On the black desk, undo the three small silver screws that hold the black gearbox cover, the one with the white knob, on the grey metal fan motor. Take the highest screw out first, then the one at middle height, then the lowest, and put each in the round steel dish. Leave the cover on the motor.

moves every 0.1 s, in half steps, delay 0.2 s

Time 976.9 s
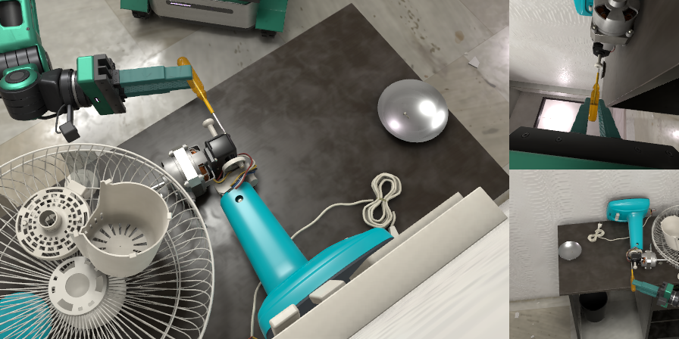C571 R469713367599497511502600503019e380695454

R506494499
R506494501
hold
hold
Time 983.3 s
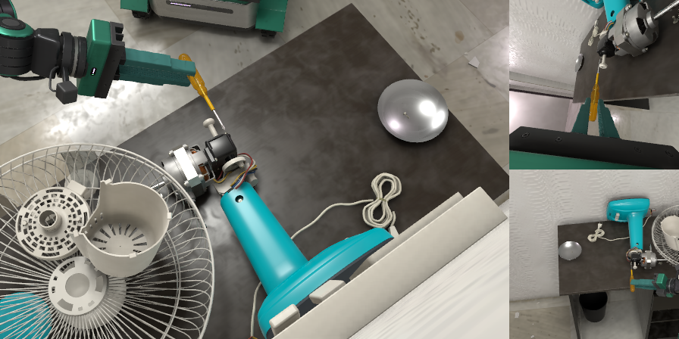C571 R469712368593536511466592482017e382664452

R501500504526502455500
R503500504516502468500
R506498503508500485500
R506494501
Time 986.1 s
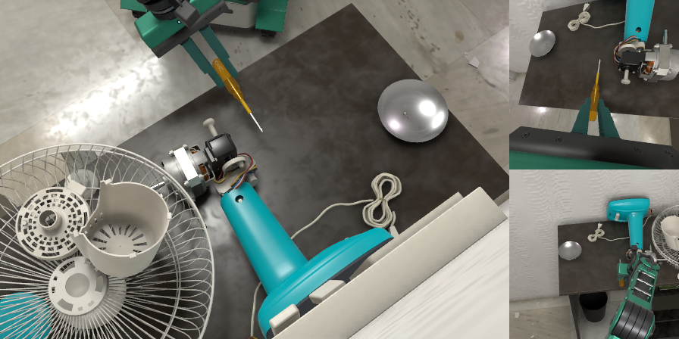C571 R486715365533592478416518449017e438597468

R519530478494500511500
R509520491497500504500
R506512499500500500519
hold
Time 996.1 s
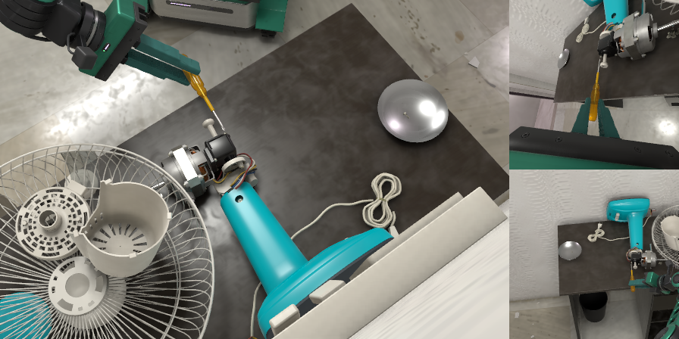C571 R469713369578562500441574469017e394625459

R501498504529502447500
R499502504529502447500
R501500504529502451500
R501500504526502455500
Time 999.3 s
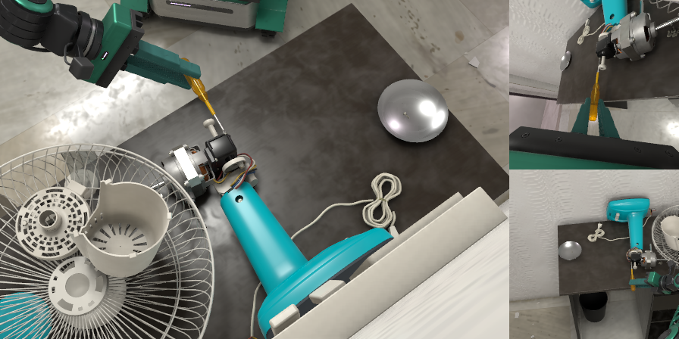C571 R470714367572569496435567465017e404615461

R501496494463498566500
R501496494463496564500
R501496494462496562500
R501496494461496563500
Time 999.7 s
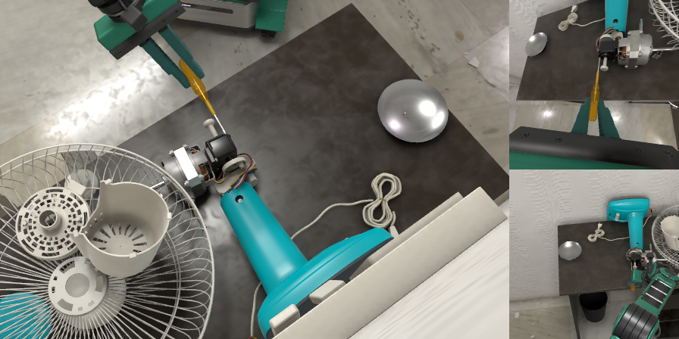C571 R469714367540589479416527454017e428596470

R501494494463496564500
R501494494463496564500
R501494494463496564500
R501494494463496564500
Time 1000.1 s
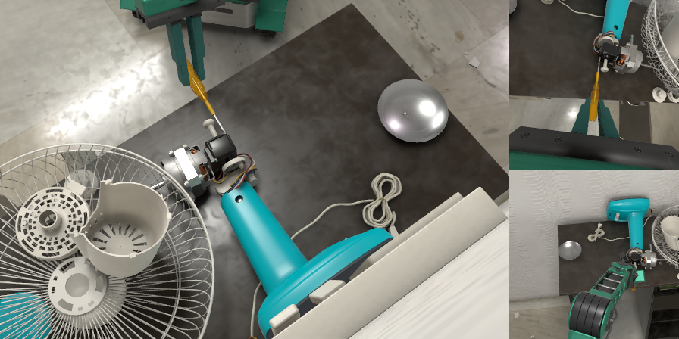C571 R469714367494588452417469453017e461587483

R501492496463496564500
R501492496463496564500
R501492496463496564500
R503492496463496564500
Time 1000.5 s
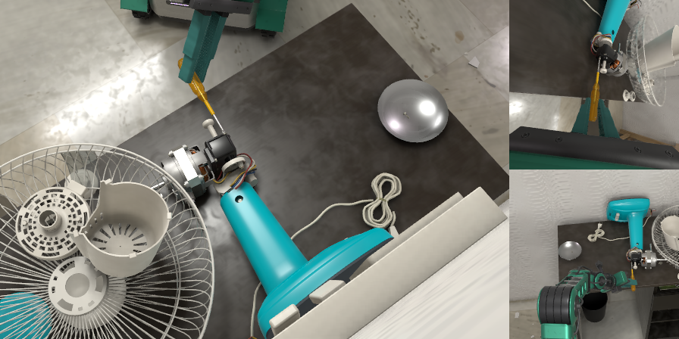C571 R468714366461562432442426466017e487598483

R503492496463496564500
R504492497468498556500
R504494497476498543500
R504494497484498526500
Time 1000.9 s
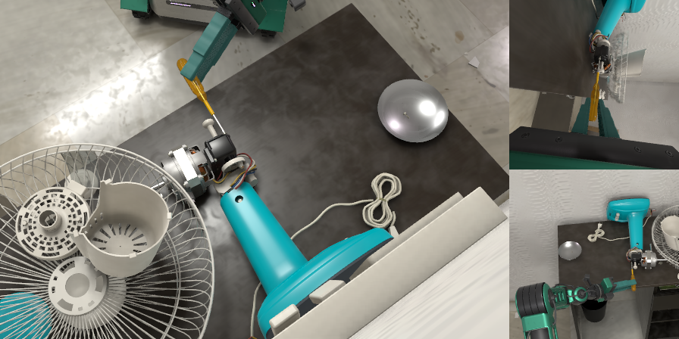C571 R467713366444526421477404485017e507618481

hold
hold
R500494502500498502500
R495496507500498498500
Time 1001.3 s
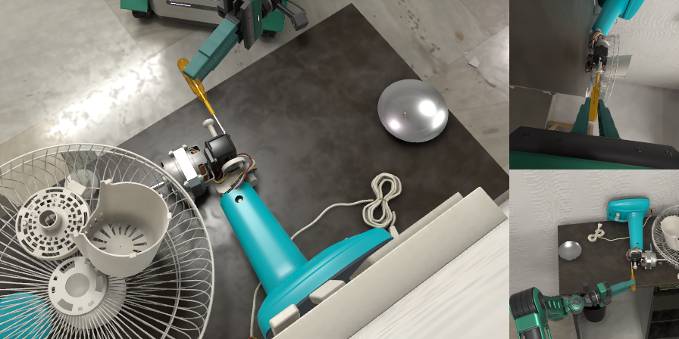C571 R468713366441505419497400496017e518634479

R495496509508498485500
R495498509519500466500
R497498506529502449500e411378502
R499502504536502438500e382366505
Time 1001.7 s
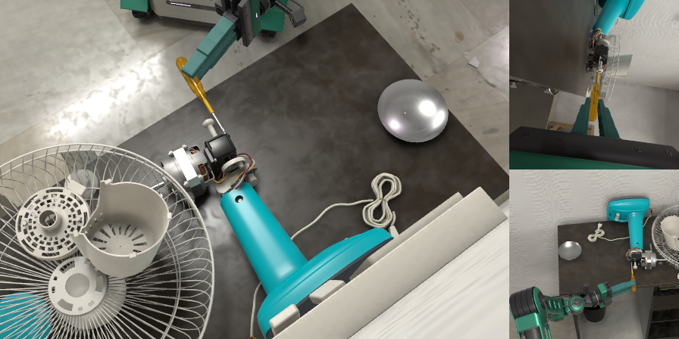C571 R467713367443512419490401492017e512624480

R501502504542502429500
R503502504547502421500
R503498504547500417500
R505496505545498421500
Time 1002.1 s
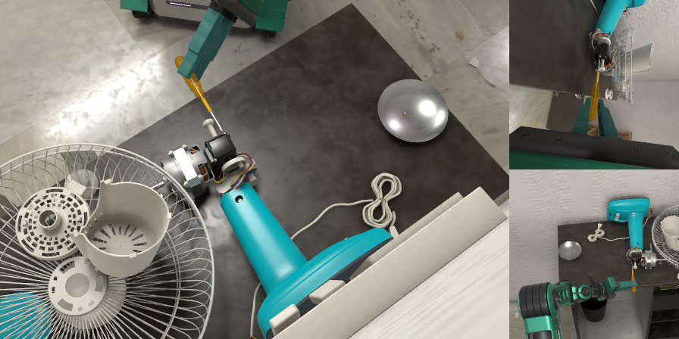C571 R467714367456556429448420469017e484595484

R505498505542498425500
R506496503542500429500
R502496502540500429500
R501498504540500429500
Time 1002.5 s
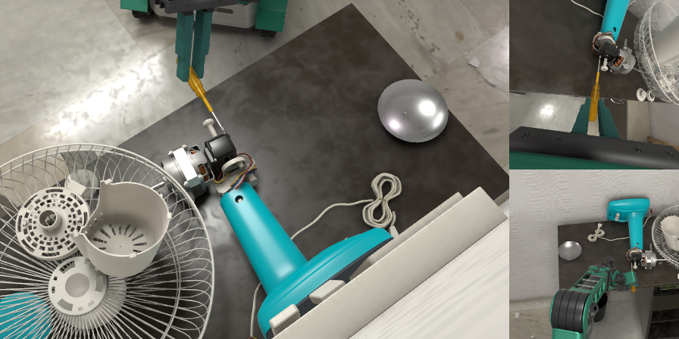C571 R468714368497588453417471452017e455586483

R499500504539500431500
R499500504537500432500
R499500504537500434500
R497498504535502436500
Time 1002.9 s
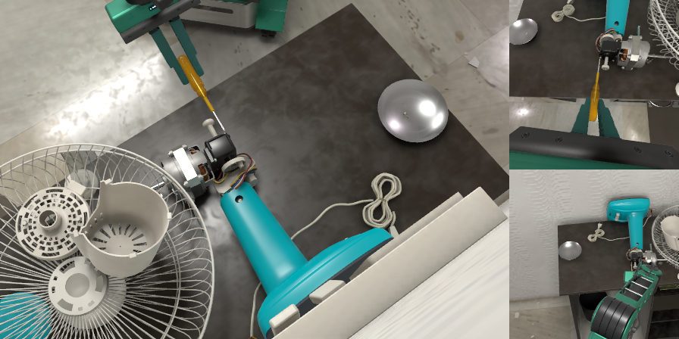C571 R469714368535590476415520452017e434592473

R497500504534502438500
R497498504532502442500
R499500504529502445500
R499498504529502447500
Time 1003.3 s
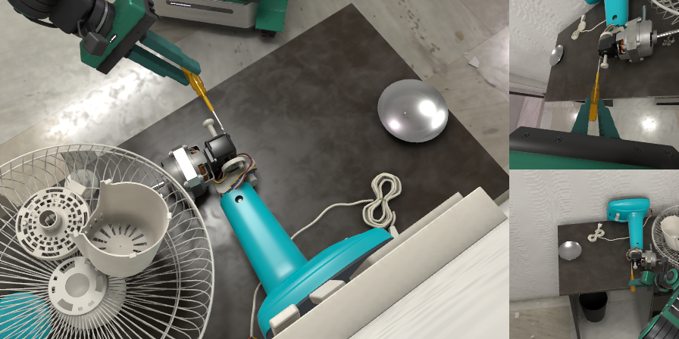C571 R469713369571570496434565464017e403616460

R501500504529502447500
R499502504529502447500
R501498504527502449500
R501500504527502451500
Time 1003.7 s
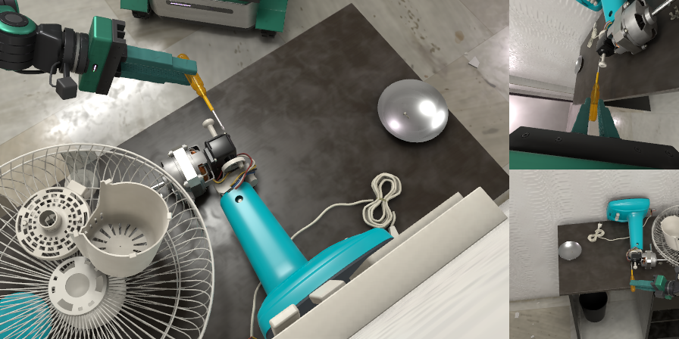C571 R469713369594535508467593484017e380660454

R501500504526502453500
R501500504518500468500
R504500503508500485500
R506496501
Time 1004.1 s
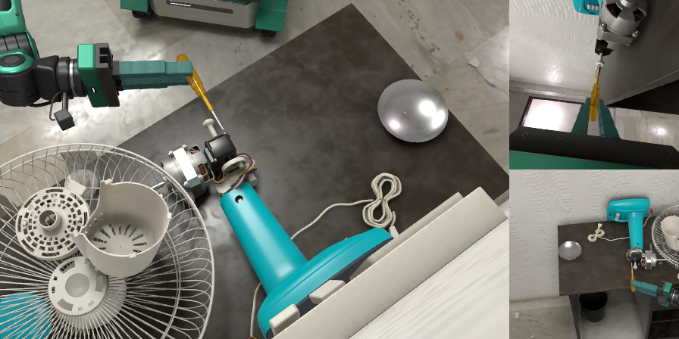C571 R469712369599504510496600500017e377686455

hold
R504498503
hold
hold
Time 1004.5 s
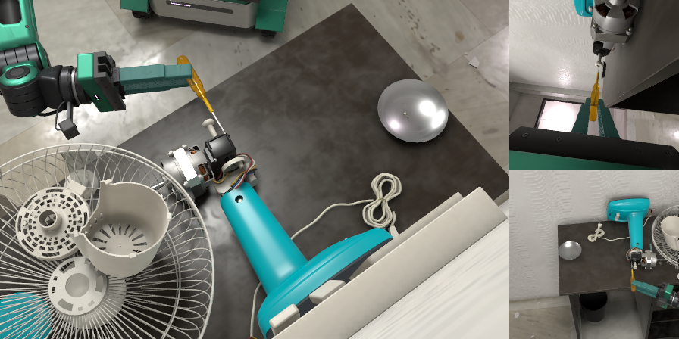C571 R469713368599497510503600504017e378693455

hold
hold
R504498503500498500500
hold
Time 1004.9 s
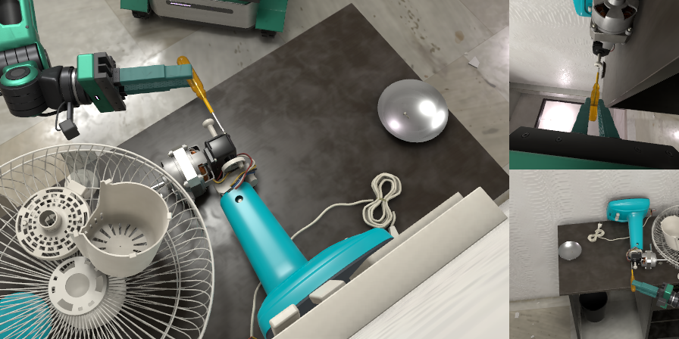C571 R469713368599497510502600504017e378693455

R506496501
R506492499
R508494497
hold
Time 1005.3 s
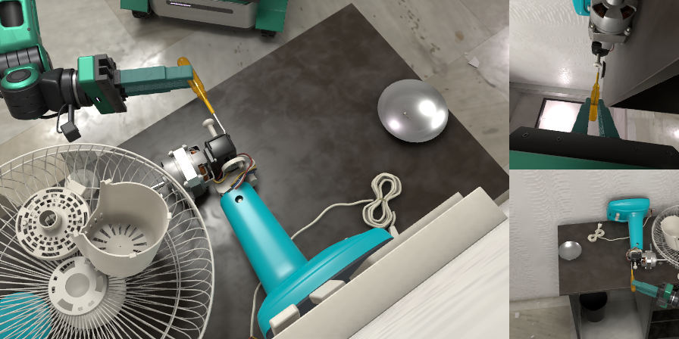C571 R469713368599497511502600505017e380695454

hold
hold
R506494501
R503494504
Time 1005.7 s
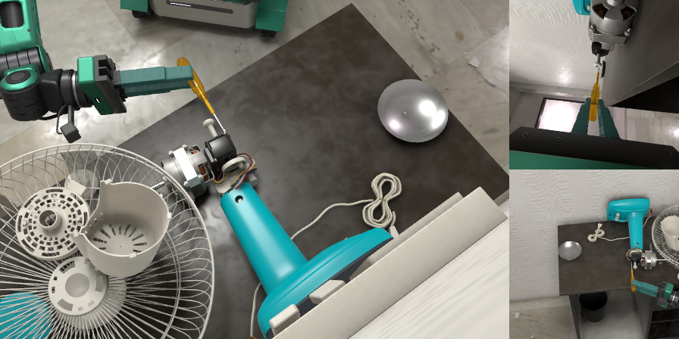C571 R469713368599497512502600505017e380695454

R503494506
R501494506
hold
R502494502
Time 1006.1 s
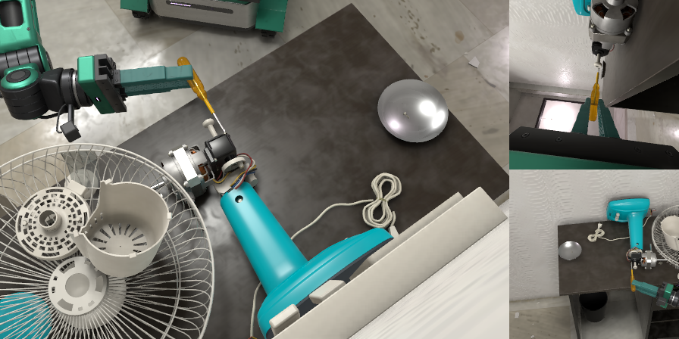C571 R469713368599497511502600505017e379695454

hold
hold
R504496503
hold
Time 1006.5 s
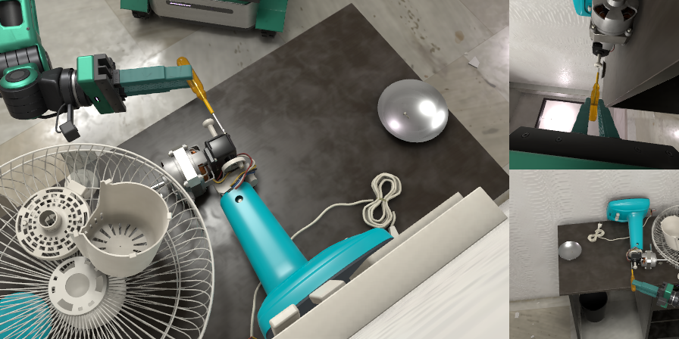C571 R469713368599497511503600504017e379695454

R506496501
R506496499
hold
hold
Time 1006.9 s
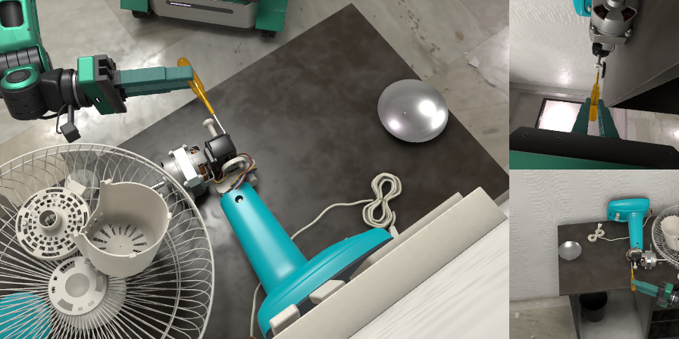C571 R470713367599497511502600504017e380695454

hold
R506496499492502513500
R506496499484500526500
R506496499479500540500
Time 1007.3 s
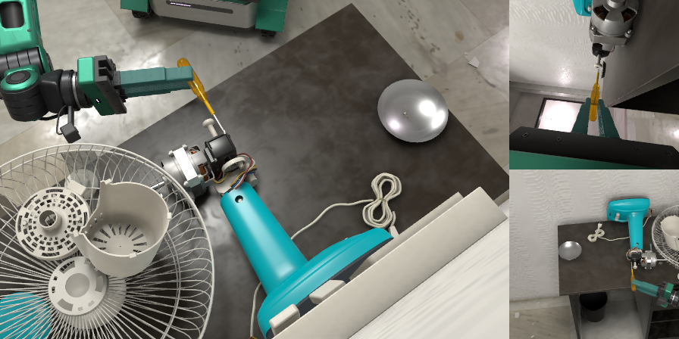C571 R470713367599498512502600504017e380693454

R508498499474500547500
R506498499471500551500
R506498499471500551500
R504498497471500551500e582356493
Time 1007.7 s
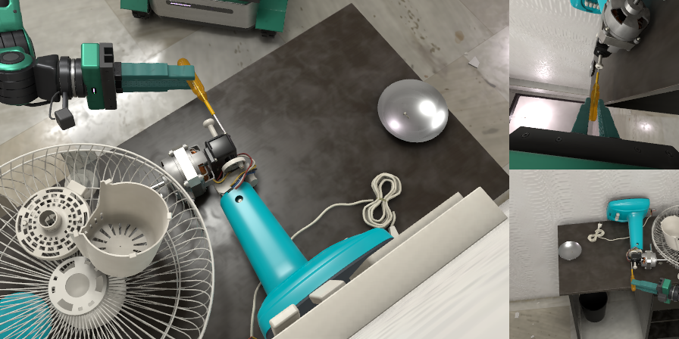C571 R470713367597523511478597490017e380672452

R504498497469500550500
R504498497469500550500
R504498497469498554500
R503498494466498558500
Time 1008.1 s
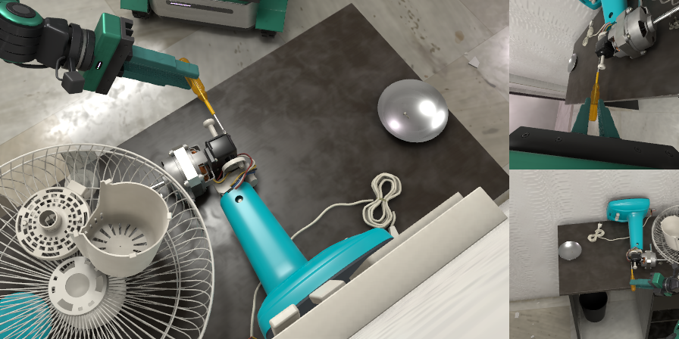C571 R470714367583556503447580472017e394634454

R503498494464498562500
R503498494461498563500
R501496494463498564500
R501496494463498564500
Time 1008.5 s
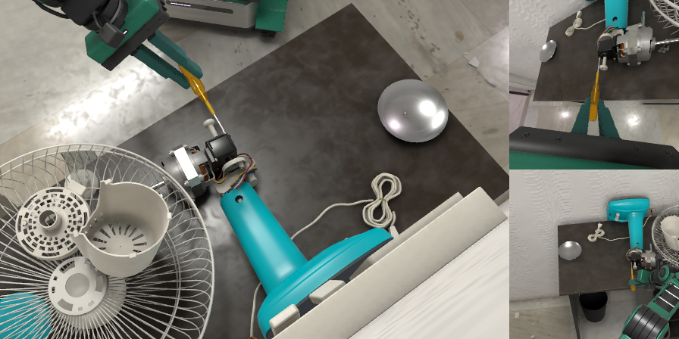C571 R469714367554583487421544456017e423603464

R501496494464496562500
R501496494462496562500
R501494494464496562500
R501494494463496564500
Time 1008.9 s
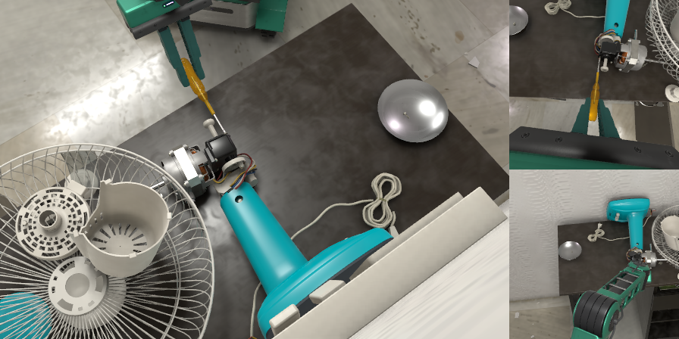C571 R469714367514592464413494451017e453588479

R501494494461496565500
R501494496463496564500
R503492496464496562500
R503494496463496564500
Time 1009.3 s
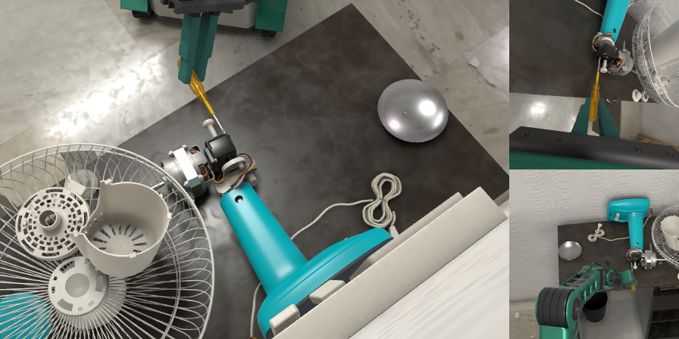C571 R468714366471573439432439460017e485593487

R503492496463496566500
R503492496463498566500
R503492496466498558500
R504494497472498547500
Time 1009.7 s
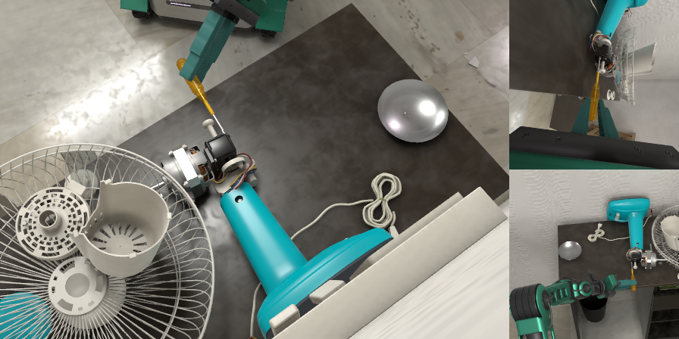C571 R468713366449541425462410476017e506609487

R504494497482496532500
R504494497490498517500
hold
hold
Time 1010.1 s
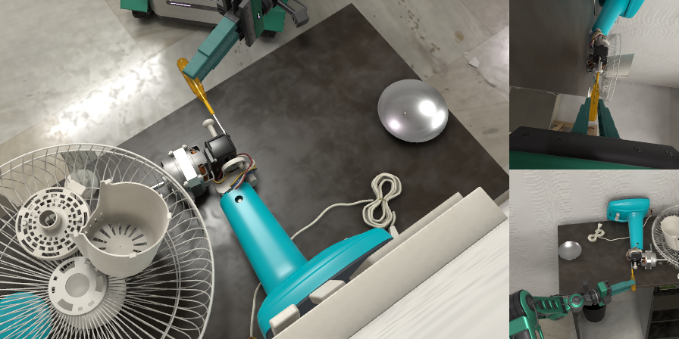C571 R468713366441508420494400495017e524636486

hold
R500496502
R495496505500498498500
R495498509508498485500
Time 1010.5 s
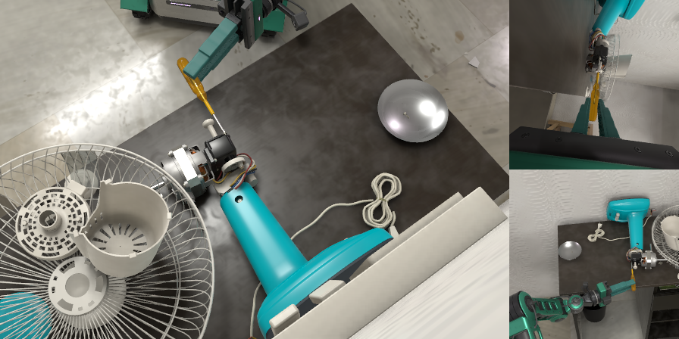C571 R468713366441505420497400496017e525638486

R495498509519500466500e452418496
R497500508529502451500e423380500
R501502506534502442500e390364494
R501500504539502433500e356362487
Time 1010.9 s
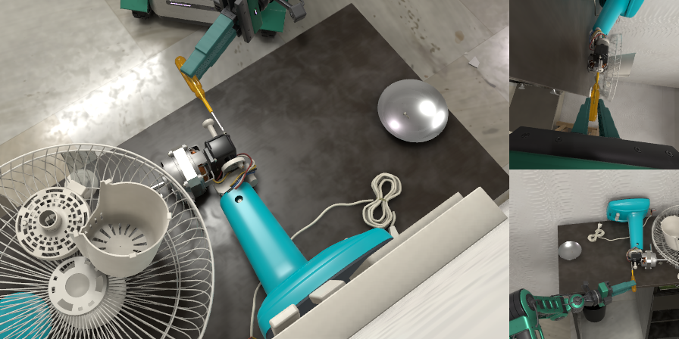C571 R467713367443517420485402490017e520627487

R502500502544502423500e331374482
R506500503547500421500
R506496503544500423500
R505496505542500425500
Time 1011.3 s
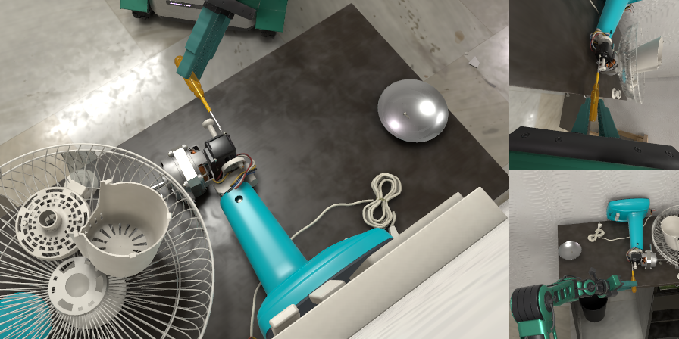C571 R467714367464566434438430464017e485592488

R503496504540500429500
R501496504537498434500
R501498504537500436500
R499500504534500438500
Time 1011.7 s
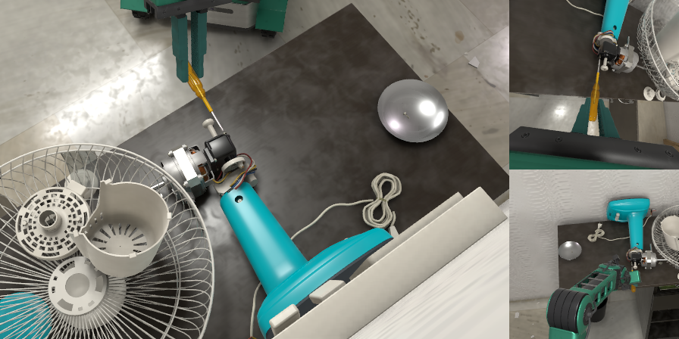C571 R468714368500589455416476452017e463586484

R500500502535500436500
R499500504535500436500
R497502504537502436500
R499500504535502436500
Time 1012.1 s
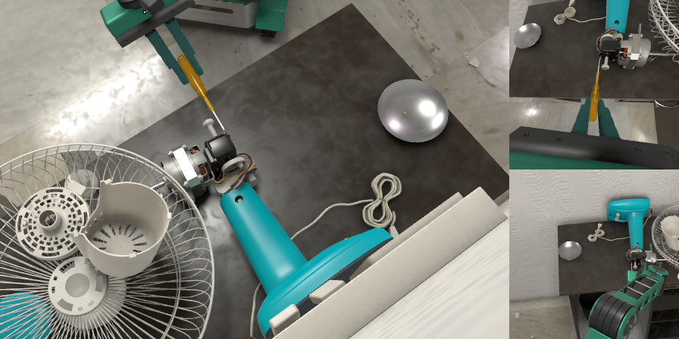C571 R469713368540589479416526453017e436594471

R497500504532502440500
R497498504529500445500
R501498504527500449500
R499502504529502449500
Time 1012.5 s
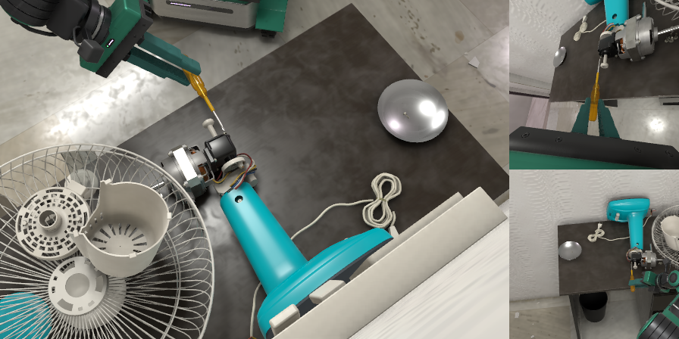C571 R469713368577564500440573468017e399627455

R501500506529502449500
R499500506529502449500e443730490
R499500504527502451500e459720505
R499498504526502453500e483702510
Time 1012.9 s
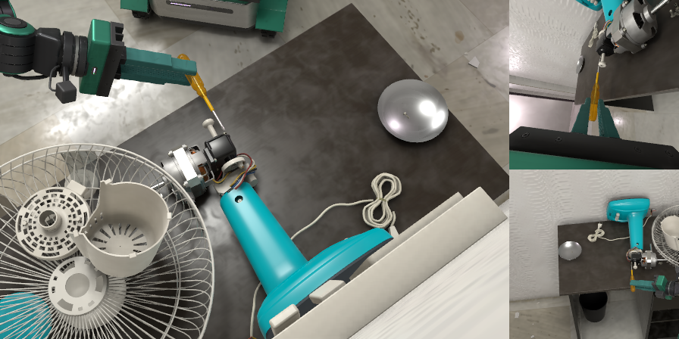C571 R469713369594533509469594485017e383664452

R503496504524502457500e511676508
R501496504516502472500e524624501
R506498503
R506496501
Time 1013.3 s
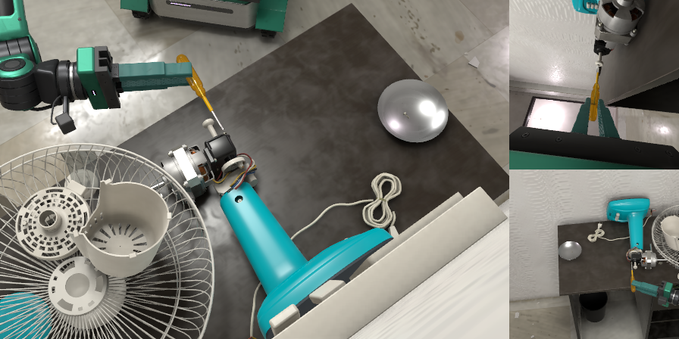C571 R469713369599503511497600502017e378689454

hold
hold
hold
hold
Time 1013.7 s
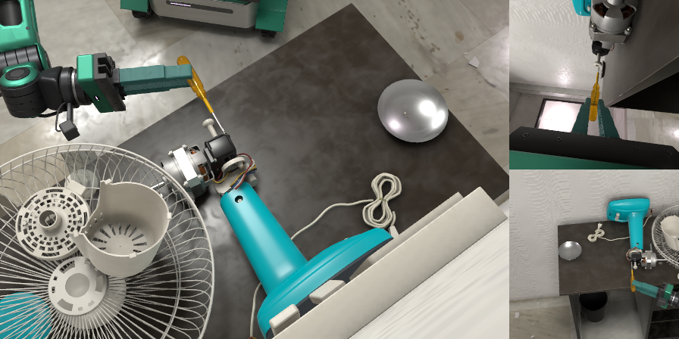C571 R469713368599497511502600505017e379694455

R504494503
hold
R502494500
R502494500
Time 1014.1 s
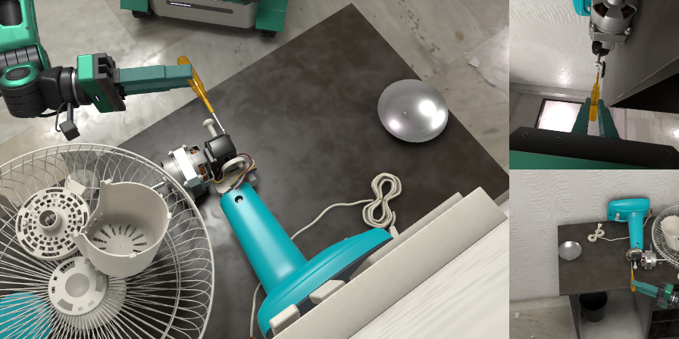C571 R469713368599498511502600505017e379694454

R506496499
R506496499498500500500
hold
hold
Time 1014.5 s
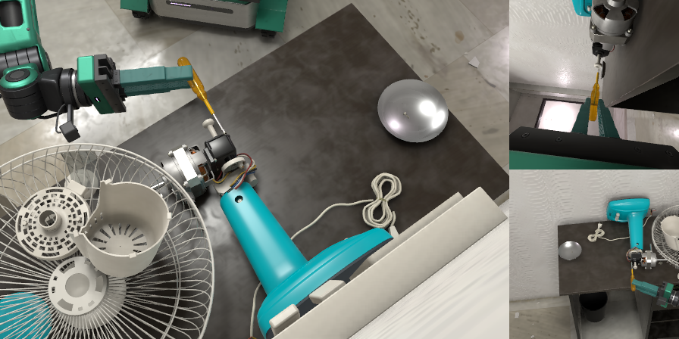C571 R469713367599498511502600505017e381695454

hold
R508496499492502511500
R508496499484502526500
R508496499479500540500
